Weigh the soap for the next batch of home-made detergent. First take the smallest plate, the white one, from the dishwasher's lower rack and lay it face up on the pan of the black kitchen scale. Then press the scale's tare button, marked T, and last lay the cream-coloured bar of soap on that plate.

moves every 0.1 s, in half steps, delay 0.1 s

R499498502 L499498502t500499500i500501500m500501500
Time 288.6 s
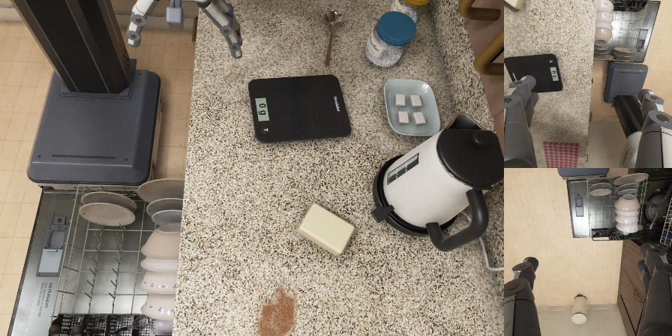C566 R364609299500600500600500498126t500425646i512574647m488574647e358557322 L486609346500600501400500501126t500575645i512426647m488426647e470557364

L493510500500506500500t500491500i500509500m500509500
L482530497503516500500t500488500i500512500m500512500
L469556492507528500500t500489500i500511500m500511500
L459580488512538501500t500492500i500511500m500511500
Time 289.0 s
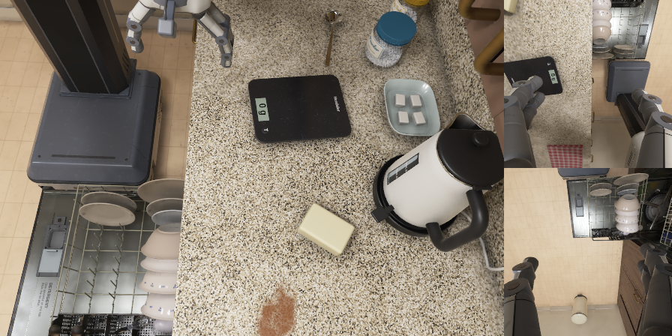C566 R364609299500600500600500498126t500425646i512574647m488574647e358557322 L484614346500600502400500509112t500565646i512436647m488436647e469560363

L453598486513546502500t500493500i500511500m500511500
L451606486513550502500t500494500i500511500m500511500
L451608486514552505500t500494500i500511500m500511500
L451608486515552506500t500494500i500511500m500511500
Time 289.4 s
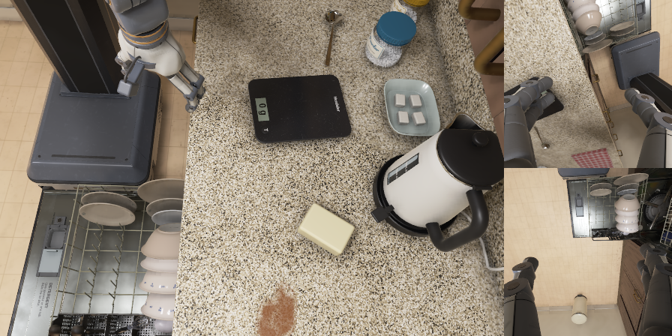C566 R364609299500600500600500498126t500425646i512574647m488574647e358557322 L474636342501599513410495543091t500557646i512449647m488449647e461578357

L452608487516552505500t500493500i500511500m500511500
L454608489516552505500t500492500i500511500m500511500
L455610490517550507500t500491500i500512500m500512500
L455610490517550507500t500491500i500512500m500512500
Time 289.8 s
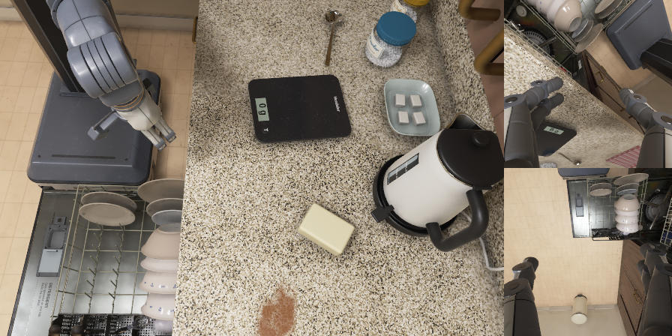C566 R364609299500600500600500498126t500425646i512574647m488574647e358557322 L464661339504597525434484573069t500548646i512462647m488462647e451599348

L455610490517550507500t500491500i500512500m500512500
L456610493517550507500t500490500i500513500m500513500
L460604493516548509500t500489500i500512500m500512500
L466594495516542509500t500488500i500506500m500506500
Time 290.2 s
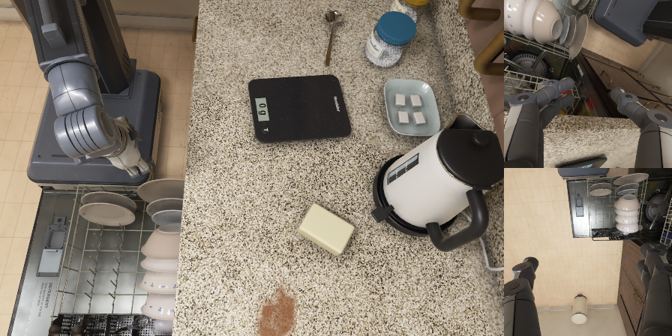C566 R364609299500600500600500498126t500425646i512574647m488574647e358557322 L454686338510593536467469589043t500537646i512477647m488477647e441622340

L472576497512534507500t500487499i500504499m500504499
L478554499508524503500t500490499
L487528501503514502500t500491497i500508497m500508497
L496508502t500496500i500501500m500501500
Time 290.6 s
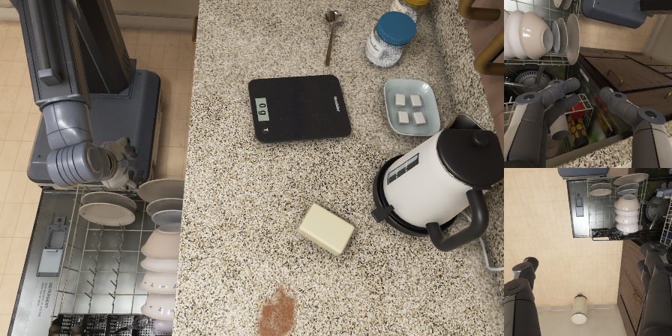C566 R364609299500600501600500498126t500425646i512574647m488574647e358557322 L449701337515590541490460591024t500523645i512482646m488482646e433638335

Lt500493498i500505499m500505499
Lt500484494i500511496m500511496
L499496502500500500500t500498500i500501500m500501500
Lt500505503i500494502m500494502
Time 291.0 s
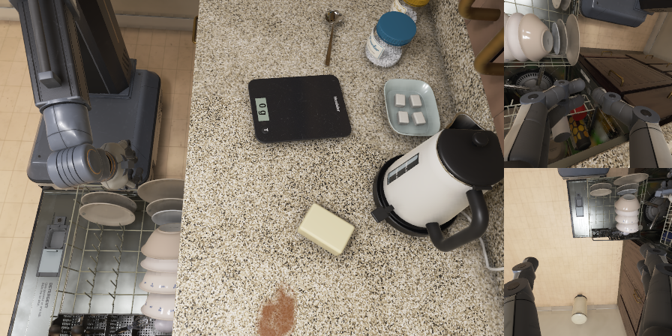C566 R364609299500600501600500498126t500425646i512574647m488574647e358557322 L449702337515590541491460591003t500511641i512491644m488491644e433639335

L499498502
R498500503 L499502502t500504502
R498506503e499510502 L499508502e500510500
R499514502 L499514502
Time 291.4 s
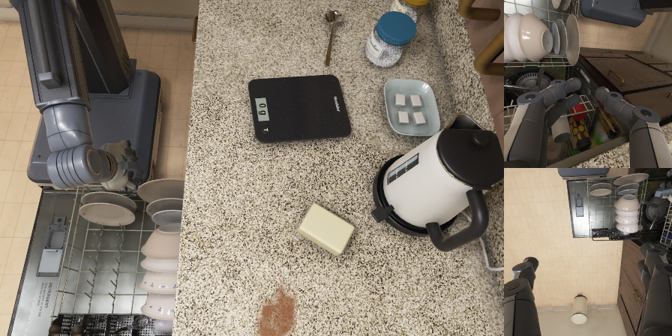C566 R364609299500600500600500498126t500425646i512574647m488574647e358557322 L449702337515590541491460591018t500518646i512483646m488483646e433640335

R500520503e500522500 L500520503e500522500
R500526503e500530500 L502526501e500528500
R500534503e500538500 L499534502e501536498
R499538502e500542500 L499538502e500540500
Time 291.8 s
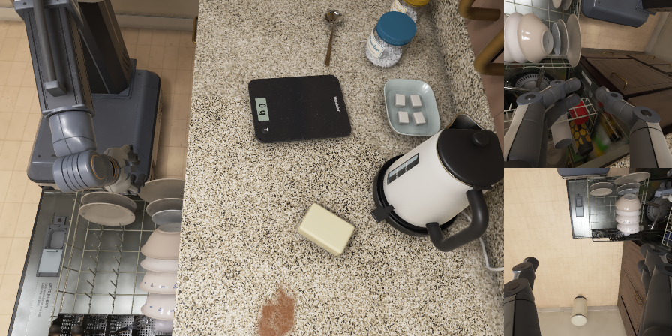C566 R364615299500600501600500498126t500425646i512574647m488574647e358562322 L449708337515590541491460591019t500518646i512483646m488483646e433645335

R498544503e499546502 L499542502e500546500
R498548503e499550502 L499548502e501550498
R499550502e500552500 L499552502e500552500
R499544502e500546500 L499544502e500546500
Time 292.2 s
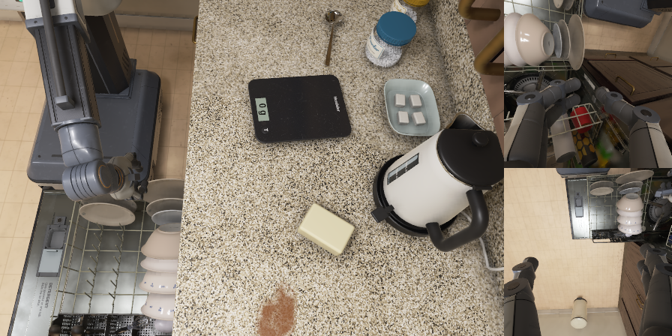C566 R364626299500600501600500498126t500425646i512574647m488574647e358572322 L449719337515590541491460591019t500518646i512483646m488483646e433655335

R500538503e500542500 L499538502e500540500
R500540503e500542500 L499540502e501542498
R499540502e500544500 L500540503e500542500
R499540502e500542500 L500540503e500542500
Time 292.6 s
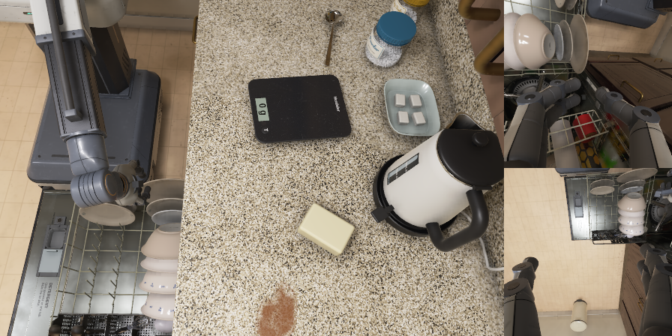C566 R364636299500600501600500498126t500425646i512574647m488574647e358582322 L449729337515590541491460591019t500518646i512483646m488483646e433665335

R498540503e499542502 L500540500e501542498
R499538504e499540502 L500538500e501540498
R499528502e500532500 L499528502e500532500
R499532502e500536500 L499532502e500536500
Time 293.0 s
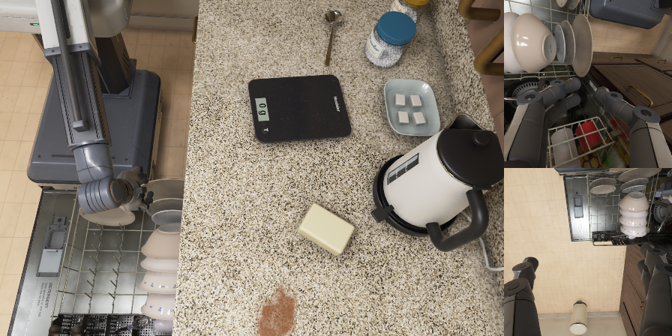C566 R364645299500600501600500498126t500425646i512574647m488574647e358592322 L449738337515590541491460591019t500518646i512483646m488483646e433674335

R499540502e500544500 L499540502e500542500
R499544502e500546500 L499544502e500546500
R500540503e500542500 L499540502e502544501
R500536503e500540500 L499536502e500540500
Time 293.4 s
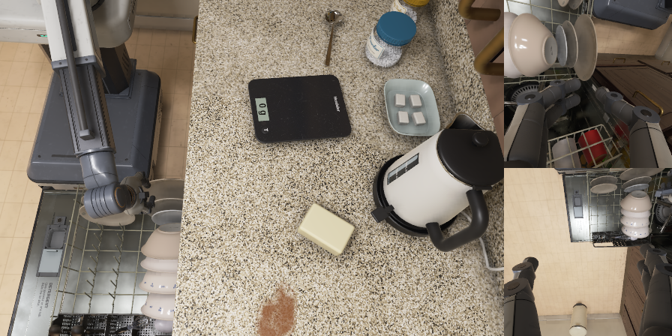C566 R364654299500600501600500498126t500425646i512574647m488574647e358601322 L449747337515590541491460591019t500518646i512483646m488483646e433683335

R499538502e500542500 L500538503e500542500
R499542502e500546500 L502542501e500546500
R499544502e499546502 L500544500e501546498
R500544503e499546502 L499544502e500546500
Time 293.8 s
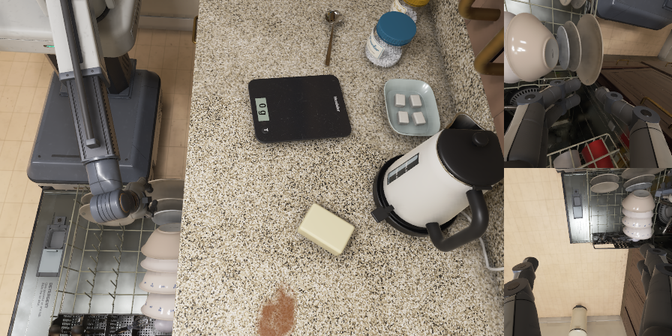C566 R364664299500600501600500498126t500425646i512574647m488574647e358610322 L449757337515590541491460591019t500518646i512483646m488483646e433692335

R500544503e499546502 L499544502e500546500
R499542502e500544500 L499542502e500544500
R499538502e500540500 L499538502e500540500
R499534502e499538502 L499534502e500538500
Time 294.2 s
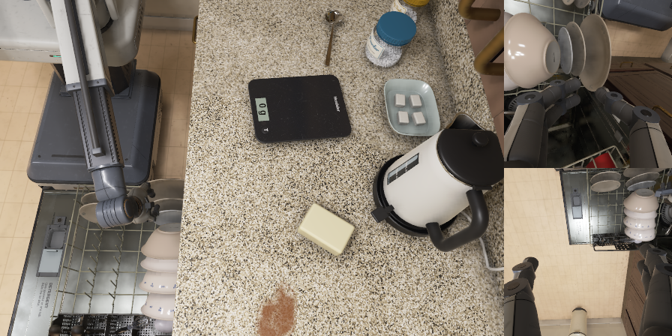C566 R364673299500600501600500498126t500425646i512574647m488574647e358620322 L449767337515590541491460591019t500518646i512483646m488483646e433703335

R499536502e500540500 L500536500e500540500
R499542502e499544502 L500540500e500544500
R499540502e499544502 L499540502e500544500
R500540503e499542502 L499540502e500544500
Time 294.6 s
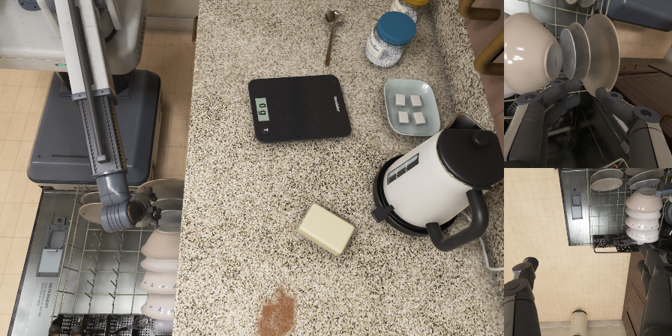C566 R364683299500600501600500498126t500425646i512574647m488574647e358629322 L449776337515590541491460591019t500518646i512483646m488483646e433711335

R499542504e499546502 L499544502e500546500
R499544502e499546502 L502544501e500546500
R499542502e500544500 L502542501e500544500
R499534502e500538500 L499534502e500536500
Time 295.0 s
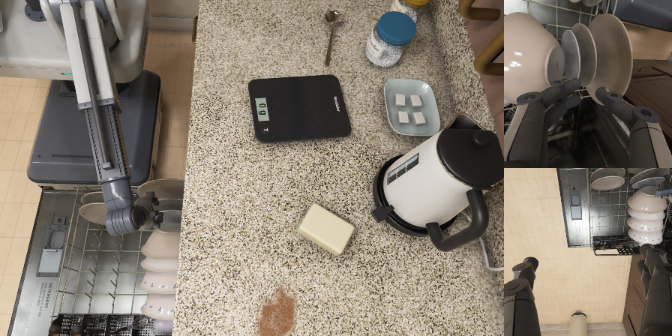C566 R364693299500600501600500498126t500425646i512574647m488574647e358639322 L449785337515590541491460591019t500518646i512483646m488483646e433721335

R499534502e500538500 L499534502e500538500
R499538502e500540500 L500536500e502542501
R500534503e500538500 L500534500e500538500
R500528503e500532500 L499530502e500534500
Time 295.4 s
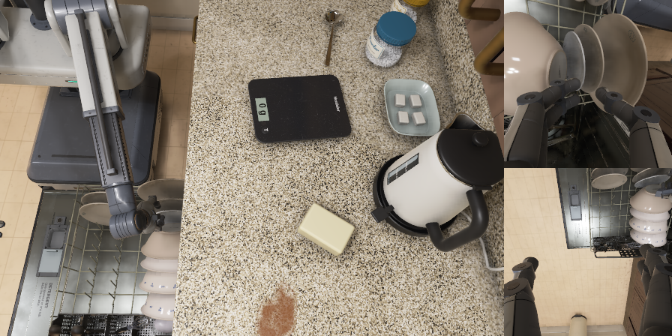C566 R364701299500600501600500498126t500425646i512574647m488574647e358648322 L449794337515590541491460591019t500518646i512483646m488483646e433730335

R499522502e500526500 L499524502e499528502
R499516502e500520500 L500516500e500520500
R499510502 L500508500
hold
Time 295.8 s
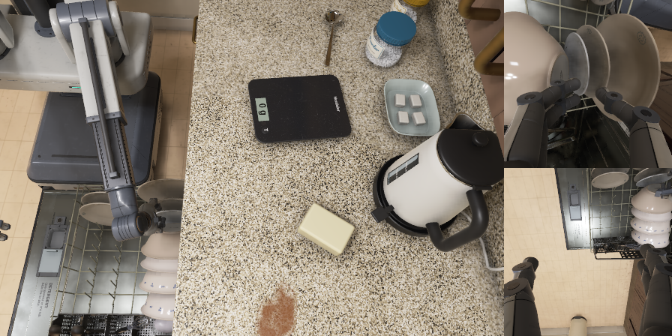C566 R364706299500600500600500498126t500425646i512574647m488574647e358653322 L449799337515590541491460591019t500518646i512483646m488483646e433736335

hold
L499500502
hold
hold
L505518511
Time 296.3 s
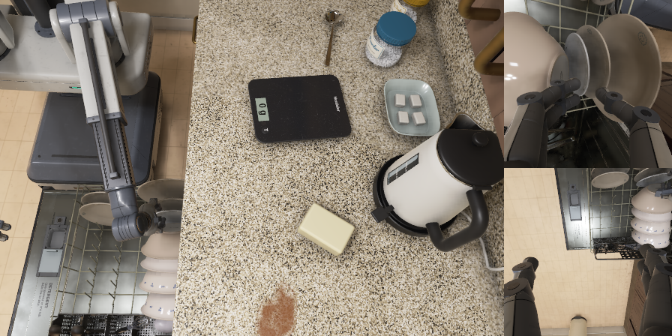C566 R364706299500600501600500498126t500425646i512574647m488574647e358654322 L449799337515590541491460591019t500518646i512483646m488483646e433737335

L510538520500498500500
L514548525
L516552526498498499500
L511548525
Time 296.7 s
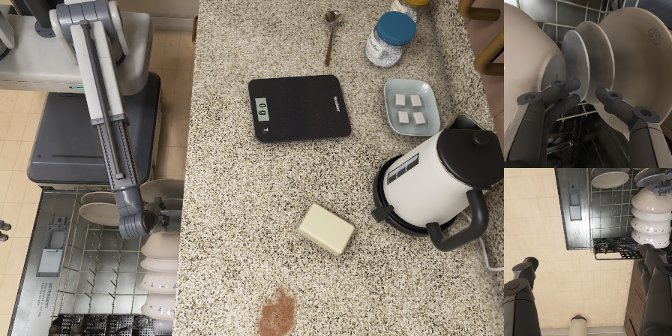C566 R364706299500600501600500498126t500425646i512574647m488574647e358654322 L451808341515590541490460591019t500518646i512483646m488483646e435742338

L507540520
L505532516
L505526514
L505520511
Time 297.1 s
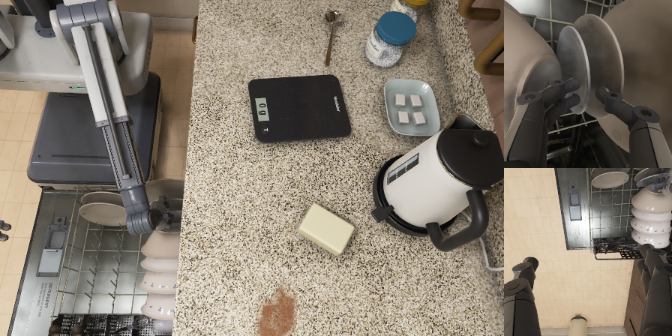C566 R364706299500600501600500498126t500425646i512574647m488574647e358654322 L453817345515590541490460591019t500518646i512483646m488483646e436750342

L503518510
L501510506
hold
hold
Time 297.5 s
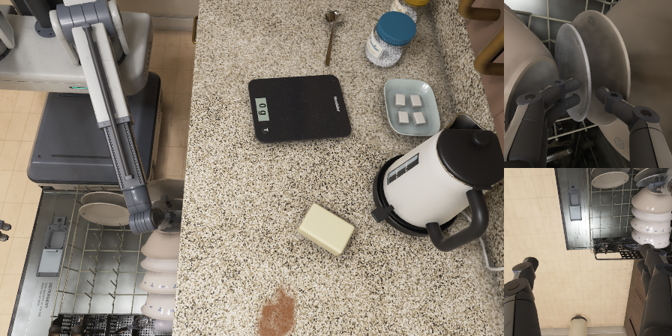C566 R364706299500600501600500498126t500425646i512574647m488574647e358654322 L453820347515590541490460591019t500518646i512483646m488483646e437754343

hold
hold
L499496502
L499494502
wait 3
Lt500495500i500505500m500505500
hold
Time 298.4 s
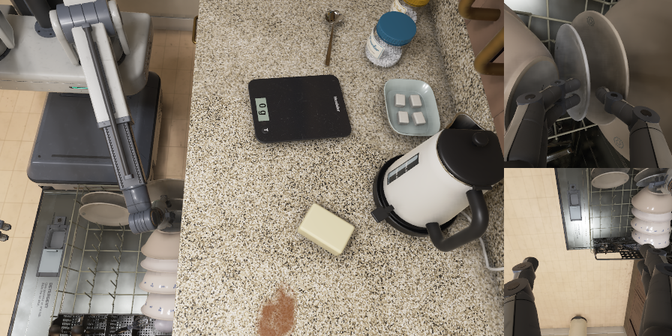C566 R364706299500600501600500498126t500425646i512574647m488574647e358654322 L453820347515590541490460591019t500518646i512483646m488483646e437754343

Lt500495500i500505500m500505500
Lt500495500i500505500m500505500
Lt500495500i500505500m500505500
Lt500495500i500505500m500505500
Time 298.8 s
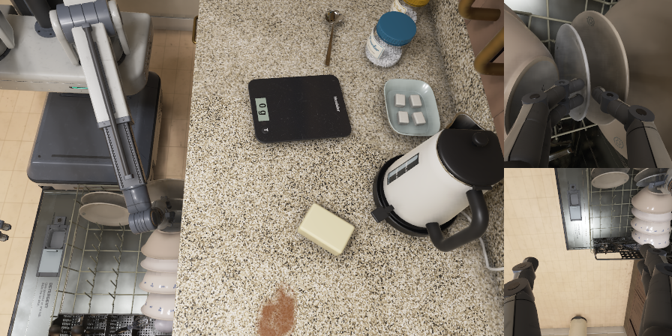C566 R364706299500600501600500498126t500425646i512574647m488574647e358654322 L453820347515590541490460591008t500513646i512488647m488488647e437754343

Lt500495500i500505500m500505500
Lt500499500i500501500m500501500
Lt500488494i500509496m500509496
Lt500476485i500518490m500518490
Lt500469478i500525485m500525485
Lt500470479i500524486m500524486
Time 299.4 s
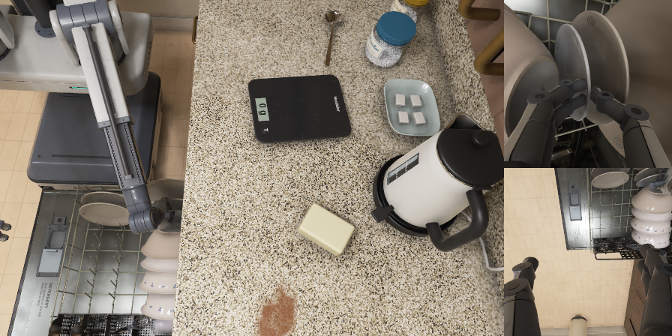C566 R364706299500600501600500498126t500425646i512574647m488574647e358654322 L453820347515590541490460591000t500508645i512492646m488492646e437754343

Lt500471480
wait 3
R499494502 L500492500
R499484502e500488500 L500484500e503488500
R499472502e500474500 L499472502e503474500
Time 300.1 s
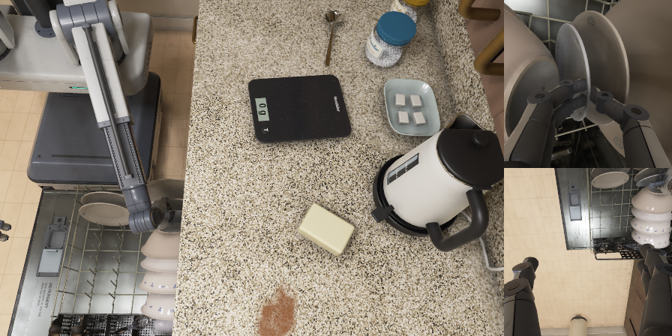C566 R364706299500600501600500498126t500425646i512574647m488574647e358654322 L453820346515590541490460591000t500507645i512493646m488493646e437753343

R500460503e500464500 L499458502e503460500
R500452503e500456500 L499448502e500452500
R499446502e500450500 L500444500e501448498
R499450502e500454500 L500450500e501454498
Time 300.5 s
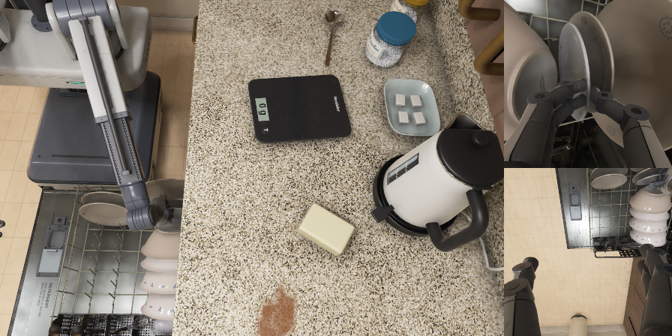C566 R364698299500600501600500498126t500425646i512574647m488574647e358646322 L453812347515590541490460591000t500507644i512493646m488493646e437745344

R499462502e500464500 L500462500e501466498
R499464502e500466500 L499462502e501464498
R499462502e500464500 L499460502e503462500
R499460502e500462500 L499460502e503462500
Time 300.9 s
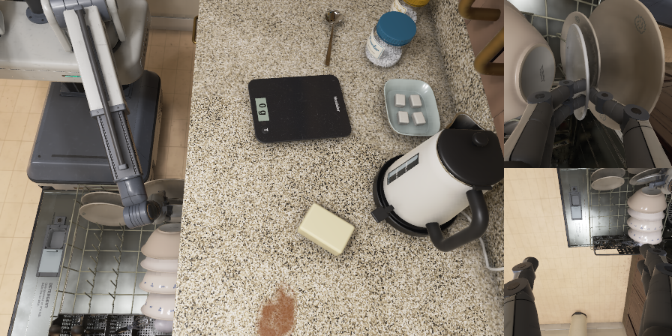C566 R364689299500600501600500498126t500425646i512574647m488574647e358637322 L453802346515590541490460591000t500506644i512493646m488493646e437736344

R499462502e500464500 L500462500e503464500
R500458503e500460500 L500458500e501460498
R500454503e500458500 L499454502e500456500
R499456502e500458500 L499454502e502458501
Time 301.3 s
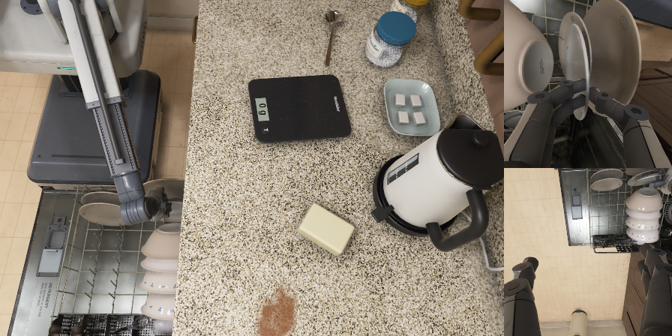C566 R364681299500600501600500498126t500425646i512574647m488574647e358629322 L453794346515590541490460591000t500506644i512493646m488493646e437728343

R499458502e500462500 L500456500e503458500
R499460502e500462500 L500460500e503462500
R499464502e499466502 L499464502e500464500
R499474502e499476502 L499474502e502474501
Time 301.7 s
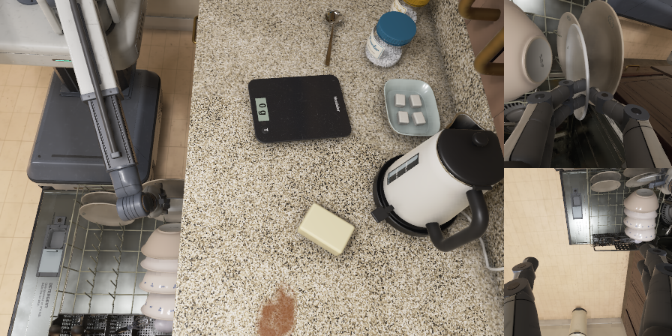C566 R364672299500600501600500498126t500425646i512574647m488574647e358620322 L453785346515590541490460591000t500506644i512493646m488493646e437719343

L500486500
Lt500472482i500524487m500525486
hold
L499494502
